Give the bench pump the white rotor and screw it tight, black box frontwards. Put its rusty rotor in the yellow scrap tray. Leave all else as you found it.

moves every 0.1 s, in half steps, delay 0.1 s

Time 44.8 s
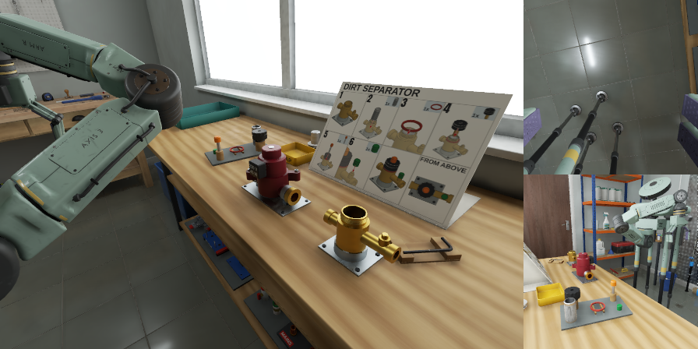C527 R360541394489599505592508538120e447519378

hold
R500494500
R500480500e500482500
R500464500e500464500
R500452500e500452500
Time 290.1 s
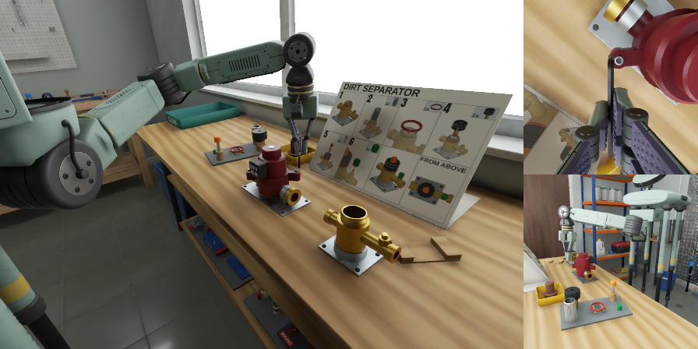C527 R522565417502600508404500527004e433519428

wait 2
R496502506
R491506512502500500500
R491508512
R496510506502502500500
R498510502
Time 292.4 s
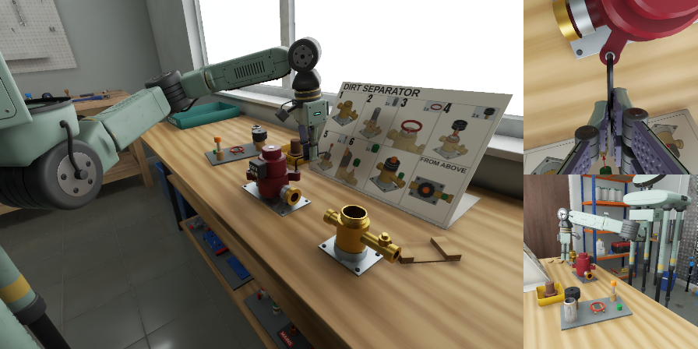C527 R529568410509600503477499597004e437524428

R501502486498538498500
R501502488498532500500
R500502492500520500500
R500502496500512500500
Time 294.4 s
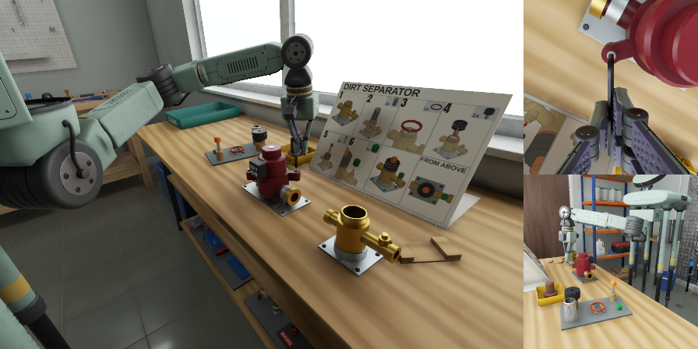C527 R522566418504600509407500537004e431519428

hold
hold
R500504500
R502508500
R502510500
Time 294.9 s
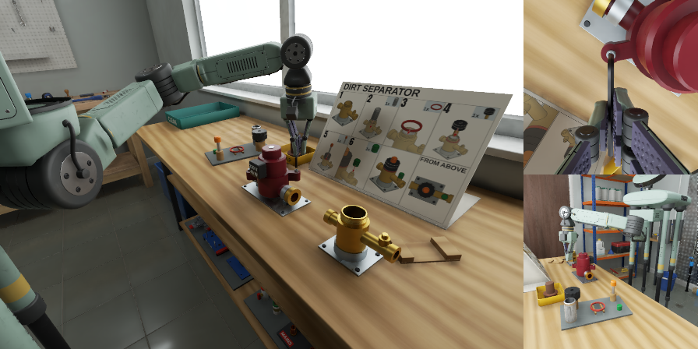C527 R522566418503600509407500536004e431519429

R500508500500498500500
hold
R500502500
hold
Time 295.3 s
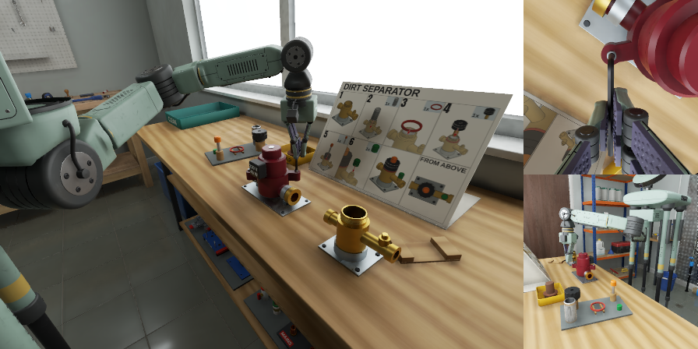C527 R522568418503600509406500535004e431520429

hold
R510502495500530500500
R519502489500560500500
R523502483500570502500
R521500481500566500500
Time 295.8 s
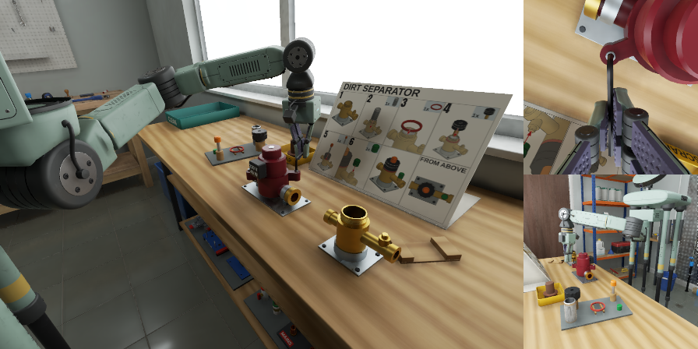C527 R524568417505600508420499560004e434521428

R517500479500564498500
R515500479500562498500
R513500479500560500500
R511500477500558500500
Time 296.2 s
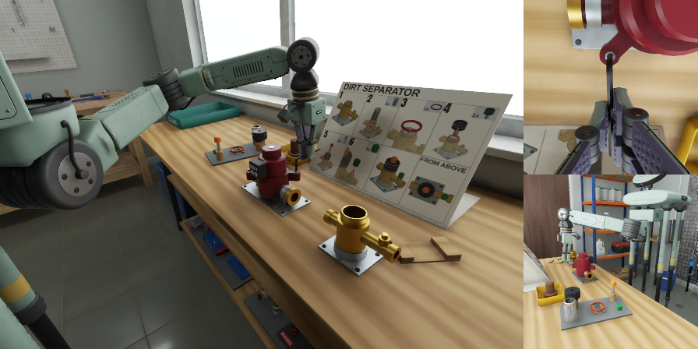C527 R527568413507600506450498587004e436523428

R509500476498554498500
R507500476498550498500
R505500476498548500500
R503500476498546500500
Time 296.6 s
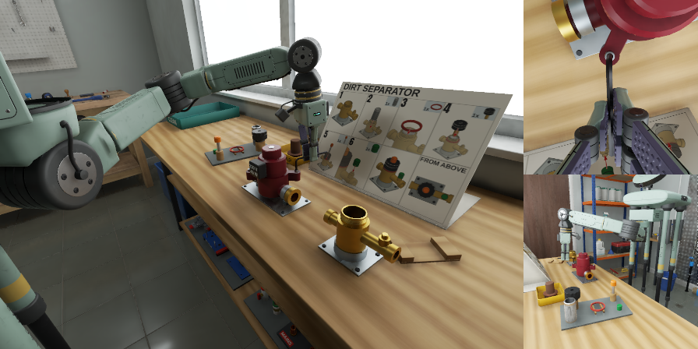C527 R529568410508600503479498598004e437524428

R501500478498540500500
R501500482498534498500
R501500486498524500500
R501500490498514500500
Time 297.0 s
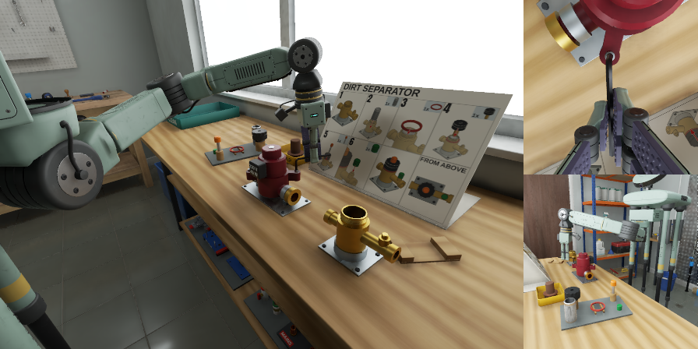C527 R529568408509600502497499600004e437525428

hold
hold
R498500502498486500500
R497500510496468500500
R497498510498472500500
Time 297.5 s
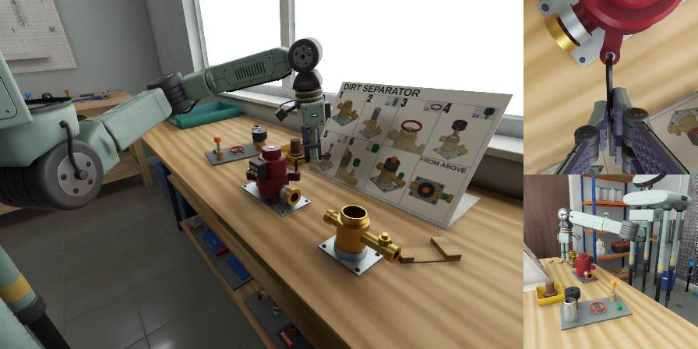C527 R529568408509600502490499600004e437525428

R500498506
R500490502
R500486502500492500500
R495488514500460500500
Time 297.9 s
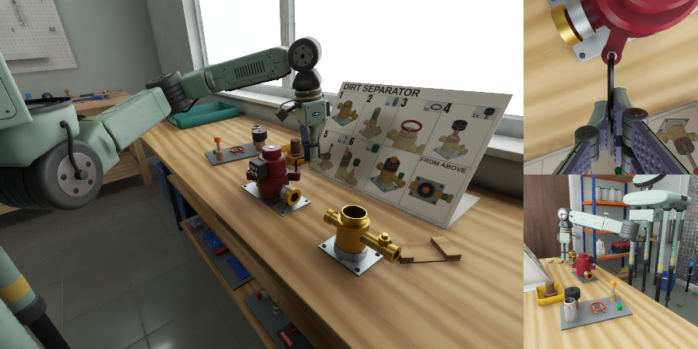C527 R529566410509600502481500598004e437523428

R488498527500426500500
R482500535500406500500
R478500531500402500500e482490503
R473500527500402500500
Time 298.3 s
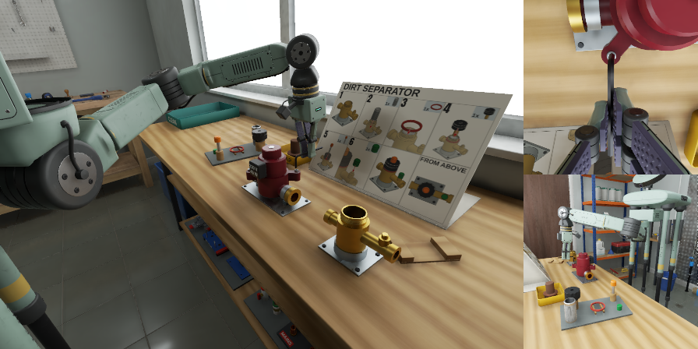C527 R526566415507600506435500576004e434520428

R471502520500410500500
R479500513500440500500
R492498506500474500500
hold
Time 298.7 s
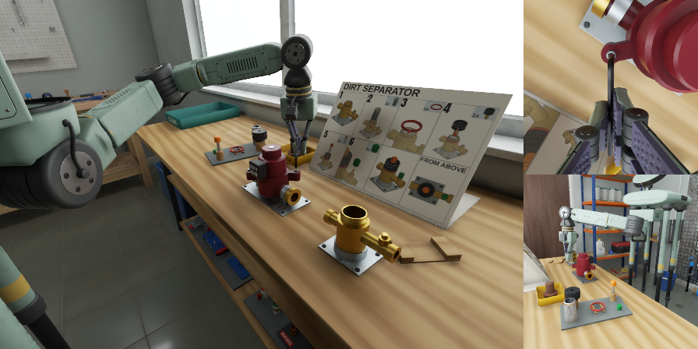C527 R521566418503600509406500533004e431519428

hold
R502504498
R502508498
R502510498
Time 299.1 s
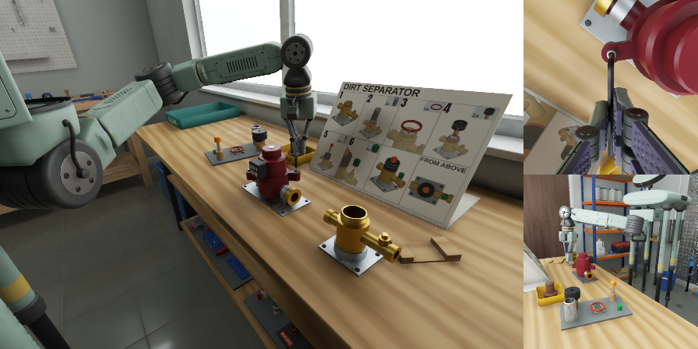C527 R522566418503600509405500533004e431519428

R500508500
R500506500
hold
hold
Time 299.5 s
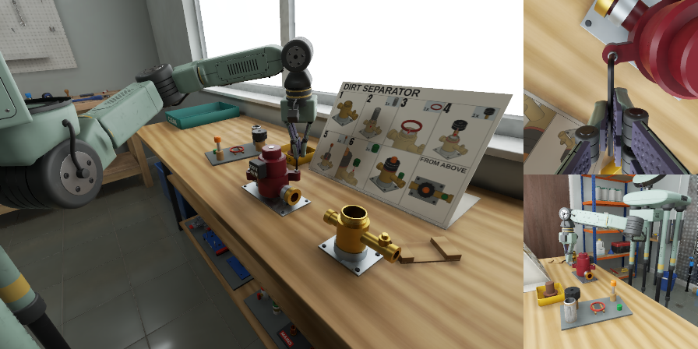C527 R522567418503600509405500533004e431520429

R500502500
hold
R498504500
R500506500
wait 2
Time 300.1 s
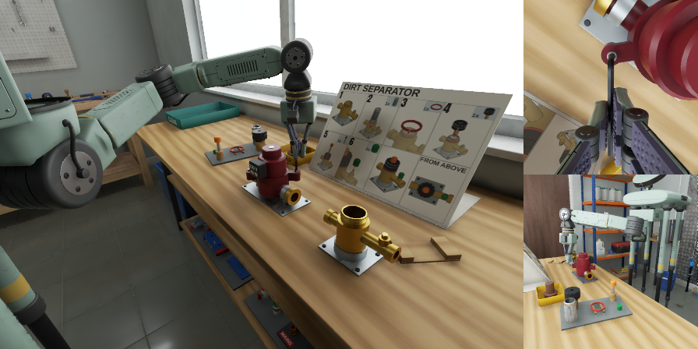C527 R521568418503600509406500533004e431520429

hold
R512500493500528500500
R523502487500556502500
R523502483500562502500
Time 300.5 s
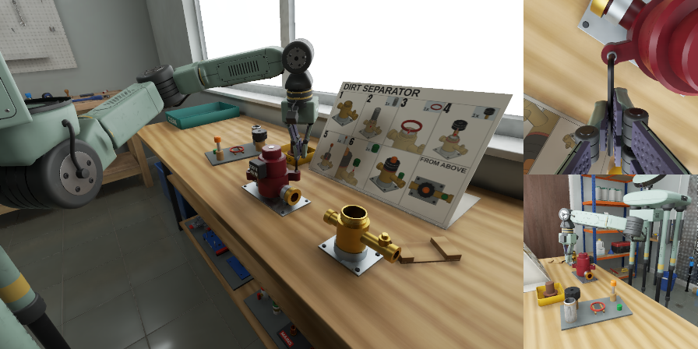C527 R523568418503600508412499548004e433520428

R525500481500558498500
R521500479500554496500
R519500477500552496500
R517500477500550496500
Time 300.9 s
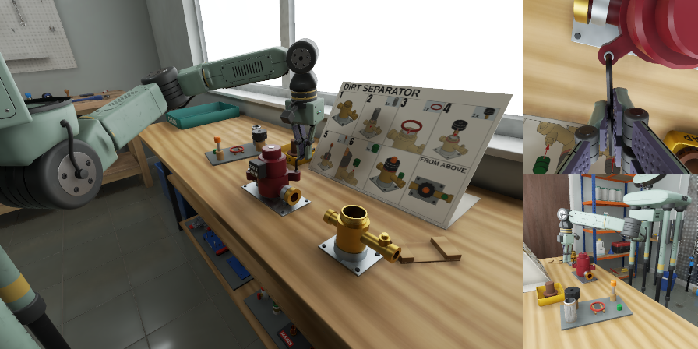C527 R526568416505600507432498573004e435522428

R517500475498546496500
R515500477498542498500
R513500477498536498500
hold
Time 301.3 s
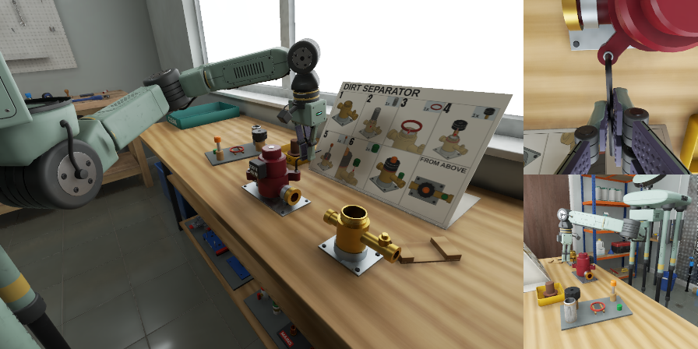C527 R527568414506600506450498587004e436522428

hold
hold
R500500496498484498500
R494498508496462496500
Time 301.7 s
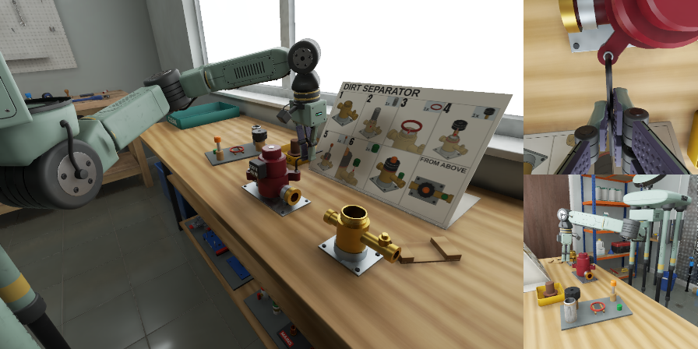C527 R527568414507600506448498585004e436522428

R494498508496466498500
R496496504498482500500
R500486500
R500468498
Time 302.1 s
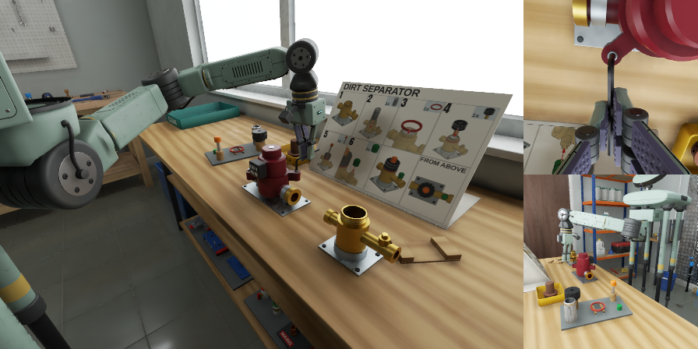C527 R527567415507600506435500576004e435521428

R500440498
R498420500500498500500
R492410500498484500500
R480422499496466500500
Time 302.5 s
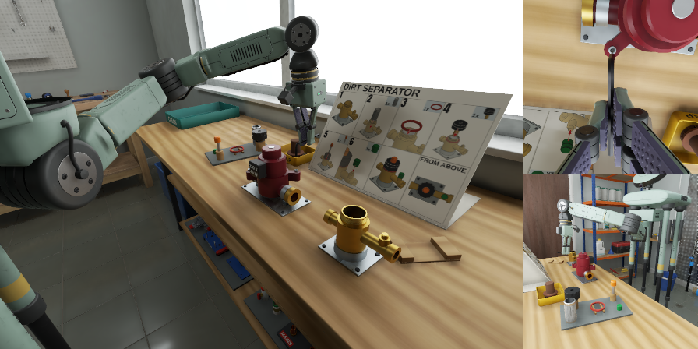C527 R526552415507600506432500573004e435514426

R464452496494434500500
R448480495490406499500
R442498495490392501500
R440500495490386501500
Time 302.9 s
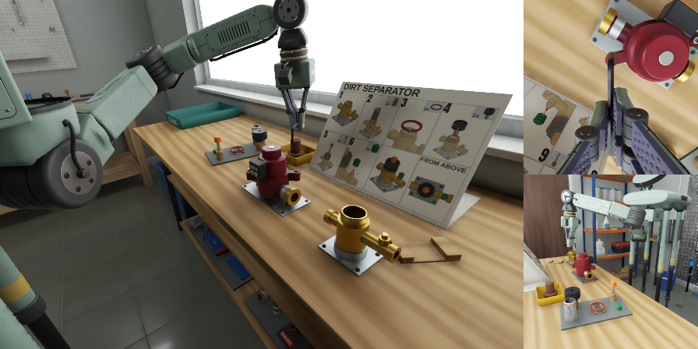C527 R516546413505600504403504523004e427508426

R438500493490386503500
R438500493492386504500
R440500493494386504500
R440500493494386506500e446484495
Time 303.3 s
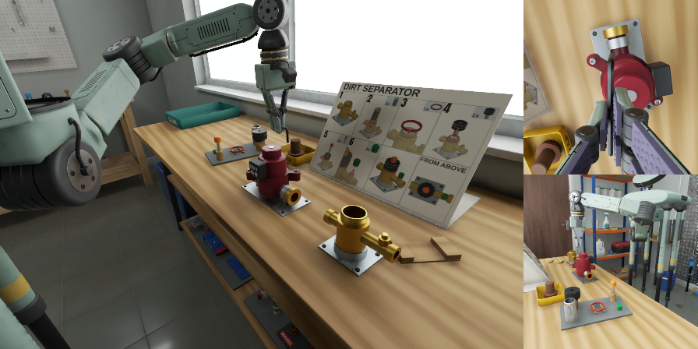C527 R504546412501600501416501445004e415502425

R440500493494386506500e450496499
R440502495496386508500e448492495
R440500493498388508500e450492495
R440498493498388508500e452502497
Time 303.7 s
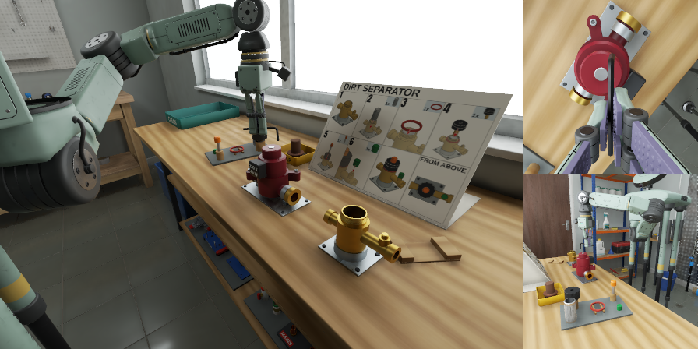C527 R491546410498600497483497402004e404500424

R440500493499388510500e450498493
R442504495499390512500e452498491
R450516493501404510500e458504494
R458536496502422508500e462504494
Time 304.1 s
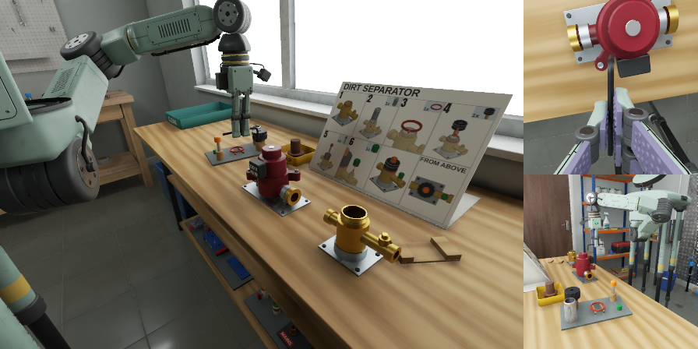C527 R480547408495600494555498417004e394501422

R476554499500454506500e476508499
R490566499e490520507
R500570500
R502566500
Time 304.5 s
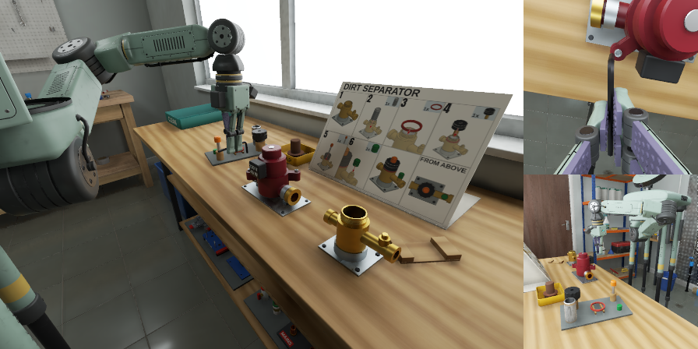C527 R477560408493599493571500430004e391504423

R502540500
R500514500
hold
hold
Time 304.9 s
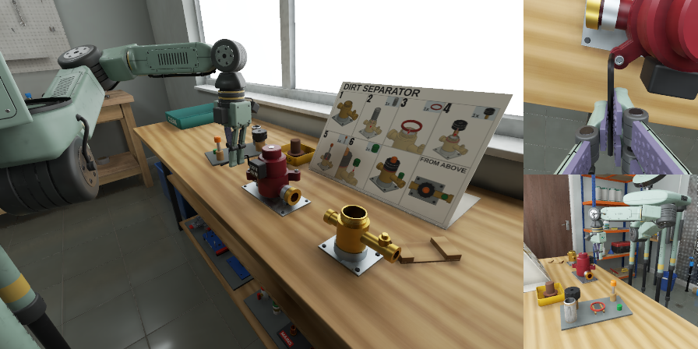C527 R477566408494600493571500429004e391506424

R500502492500502502500
R503504486498504504500
R503508488
R502508494
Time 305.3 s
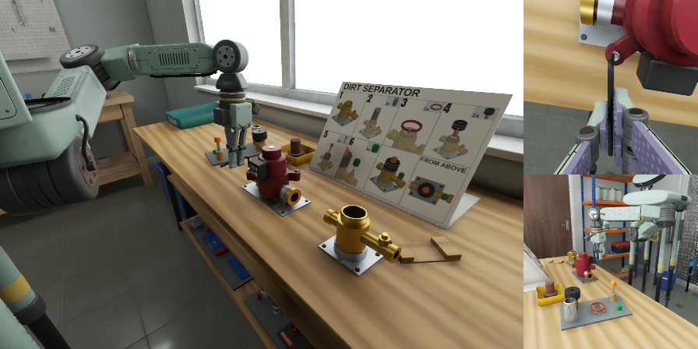C527 R477566406492599492570500428004e393506424

R500508498498500500500
R500506500
R500504500
hold
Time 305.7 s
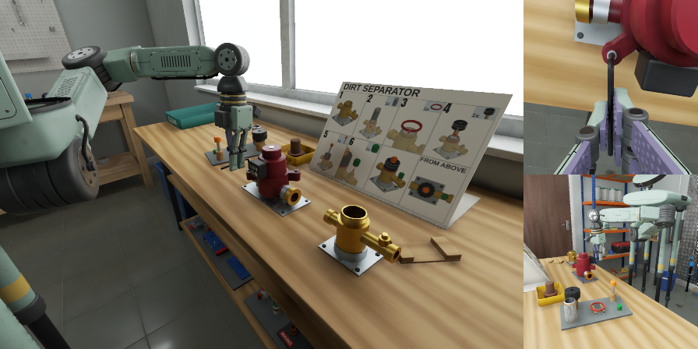C527 R477568406492599491570500428004e393507425

hold
hold
R500500500500500500511
hold
hold
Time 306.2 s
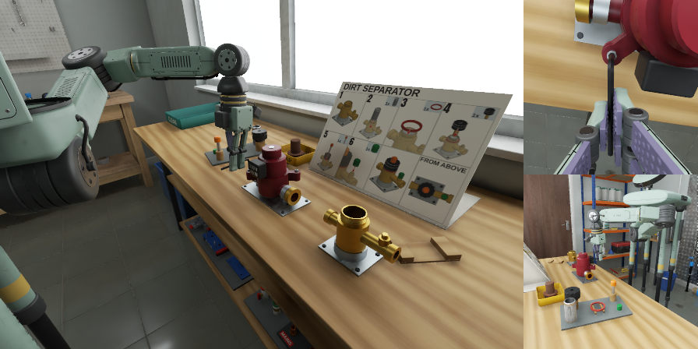C527 R477568406492599491570500428009e393507425

hold
hold
hold
R500488500
R500466500
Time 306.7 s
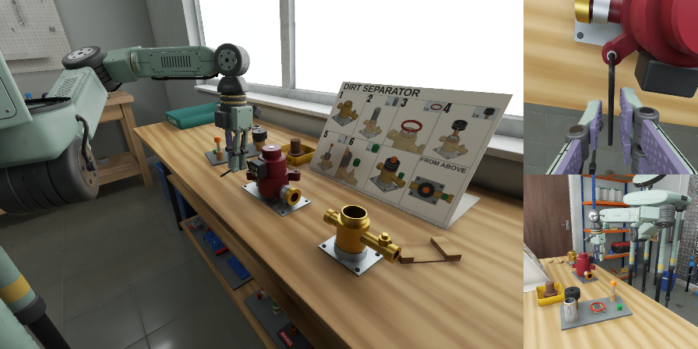C527 R477567406492599491570500428017e393507425

R498454504492500492500
R493458510479498477500
R487476515464496462504
R483494519453496451500
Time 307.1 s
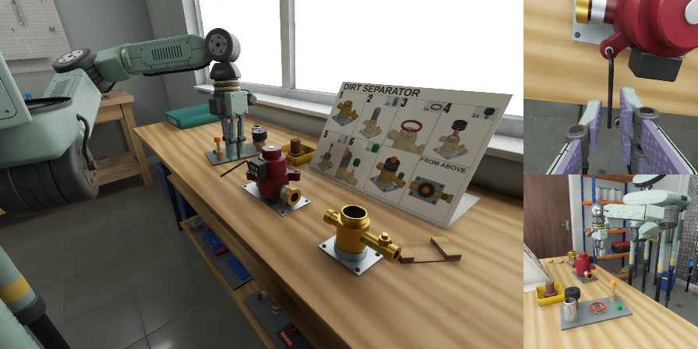C527 R476559407507597478569480430017e382513424

R483506519449496445506
R483512519447496443500
R485518515445494443500
R487522513445496445500
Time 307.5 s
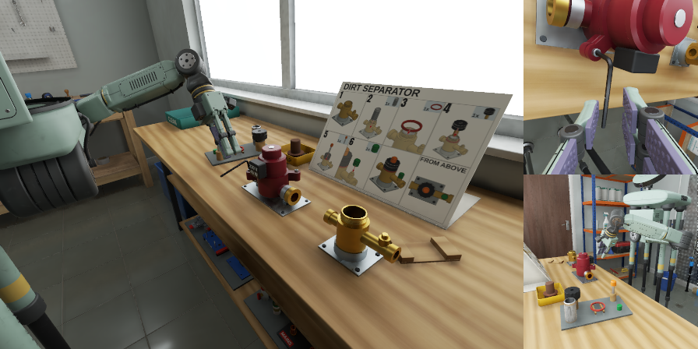C527 R472561411543573447553432449023e364545418

R489524511447496445505
R493526510447496445500
R496528506447496445504
R498530504447496445500
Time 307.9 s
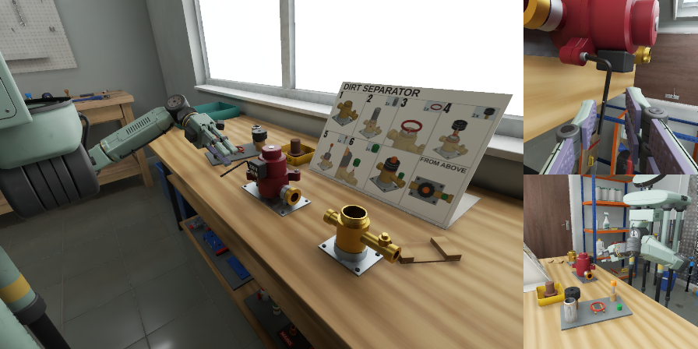C527 R471566413566527430519404481031e361579405

R498524502458496458500
R500512500479498479500
hold
hold
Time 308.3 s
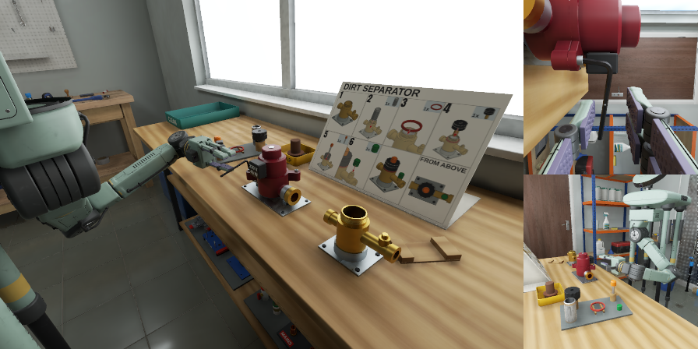C527 R470569413570499429499400500030e365594396

hold
R506500492
R513500483
R519500479500502500500
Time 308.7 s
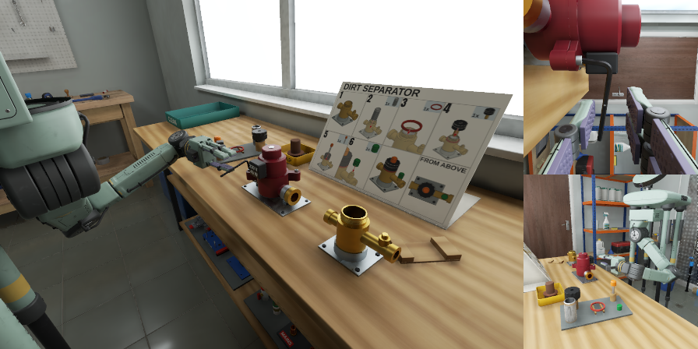C527 R472569411570500429500400500031e365594396

R519500481
R519500481
R517500481
R511500487
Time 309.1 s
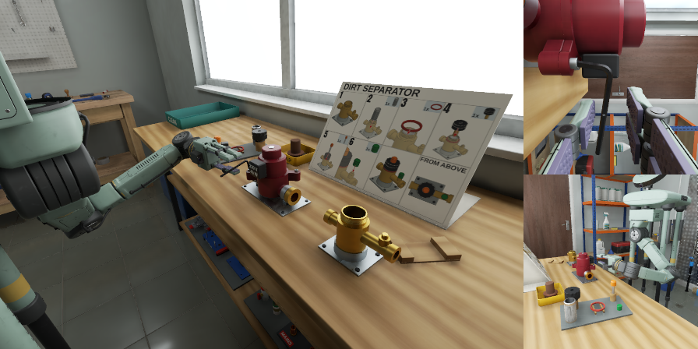C527 R476569408569500428500400500030e366595396

hold
hold
R498500502500500502470
hold
R500500500500500500500
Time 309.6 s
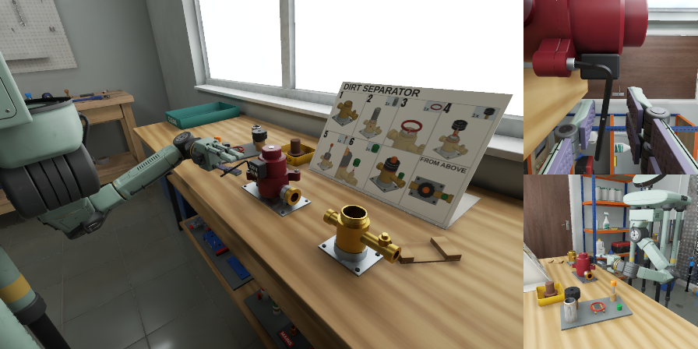C527 R476569407569501428501400500030e366595397

hold
hold
hold
hold
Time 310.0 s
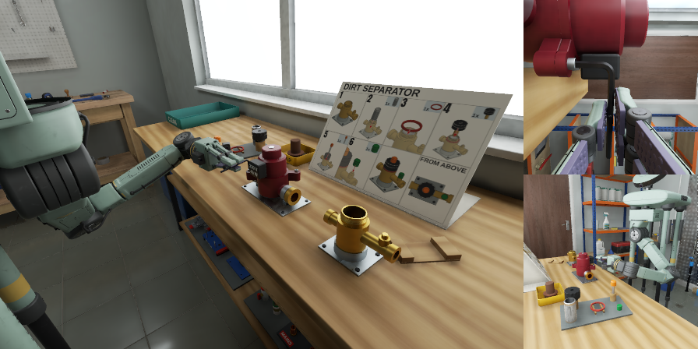C527 R476569407569500428500400500005e366595396

hold
hold
hold
hold
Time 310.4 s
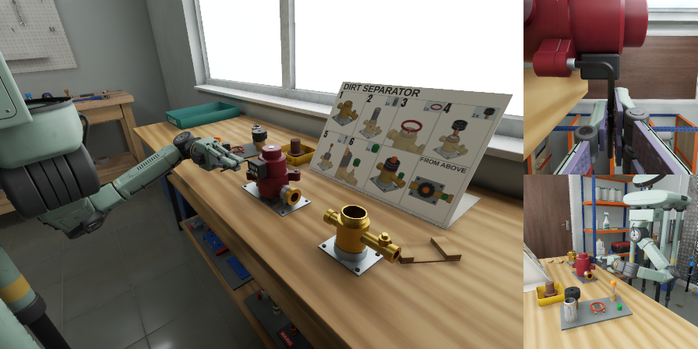C527 R476569407569500428500400500005e366596396

hold
R500494500
R498484502
R496472506506500502500
R491462510514500505500
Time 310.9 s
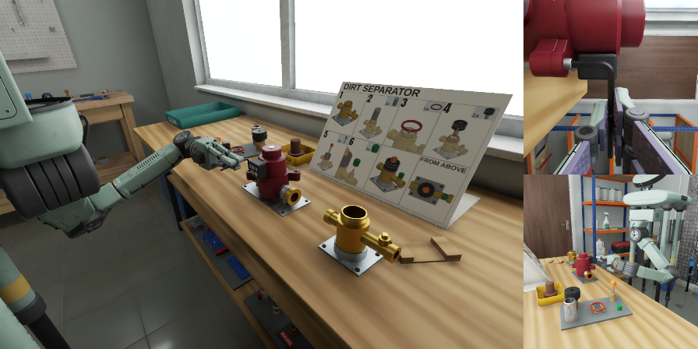C527 R476567407569501428500400500004e366594398

R496446508528500508500
R506432500536502510500
R535428478537504512500
R562430457536504510500
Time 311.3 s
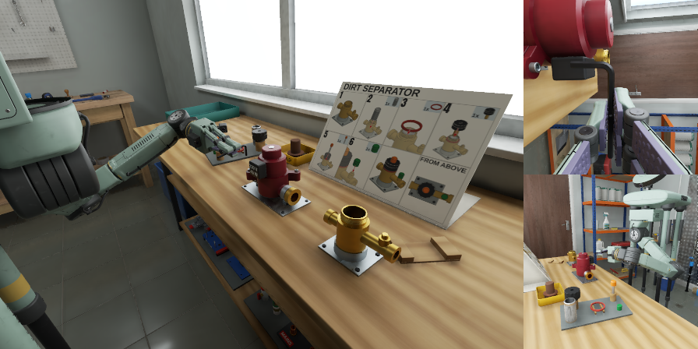C527 R476556408568520429507402480004e365578409

R579436444536504510500
R583444440536504510500
R590460437537506512500
R592476435537508512500
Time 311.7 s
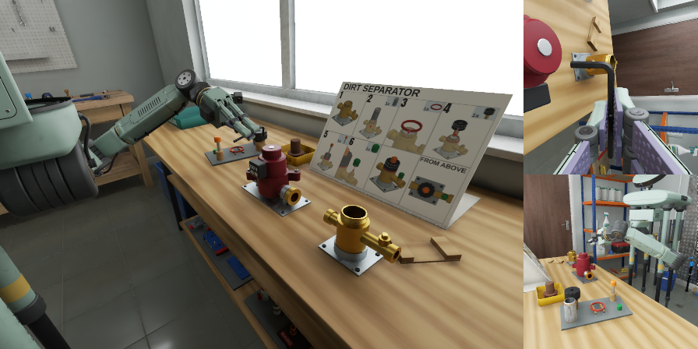C527 R493543397562544435514412455004e377554424

R594490433537510512500
R594498433539510512500
R596504431539510514500
R596504433539512516500
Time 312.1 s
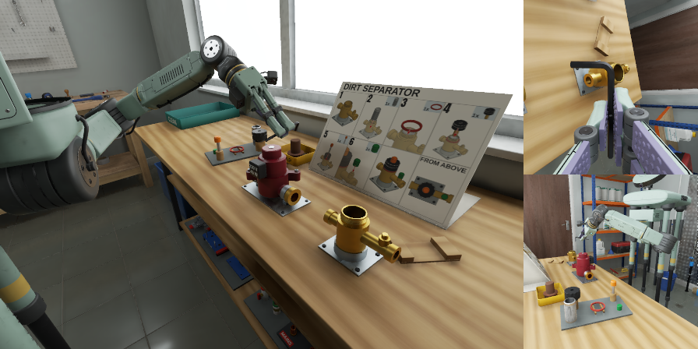C527 R512541383551566446518430431004e401529432

R596504435537514516500
R598502433537514516500
R596504433537514518500
R594504435537516518500e662444433
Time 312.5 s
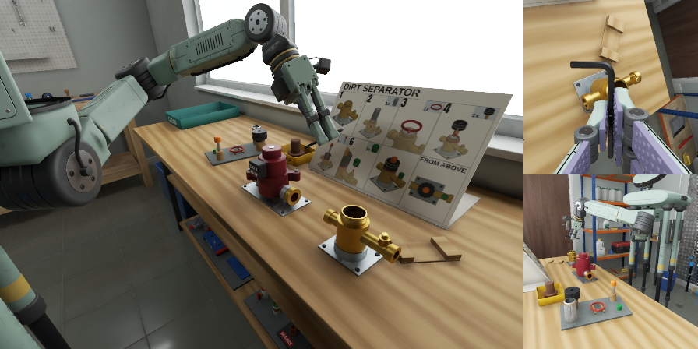C527 R532542370537584461517452414004e432508425

R593512439535516518500e662480425
R591524439533516520500e661508417
R581544444529514518500e635514415
R573560450525514517500e613514414
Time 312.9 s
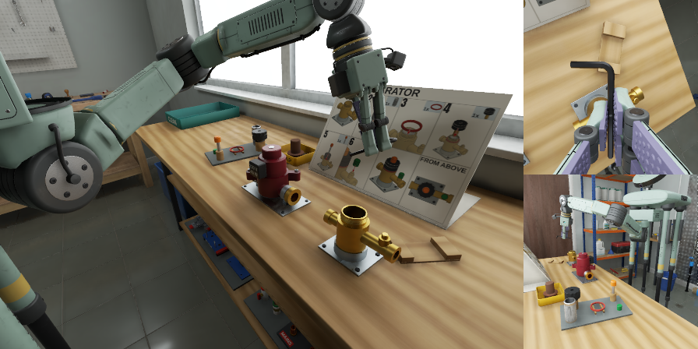C527 R551544357520596479511476404004e464507409

R564576457523512515500e593520419
R558582461519510515500e582526420
R554586465517510513500
R550584469517510513500
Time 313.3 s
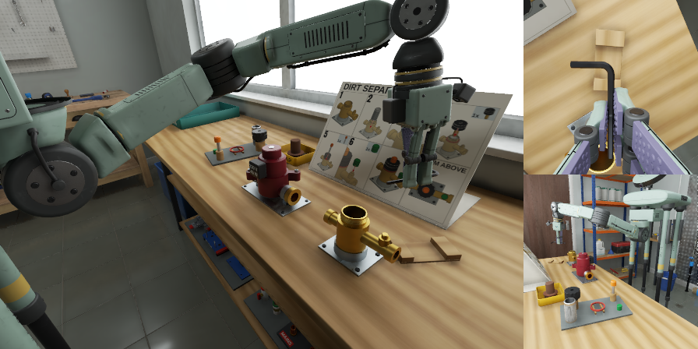C527 R564559348507599492505491400004e482511393

R541586474513508511500
R529584482510506507500
R514580495506502502500
R504572500
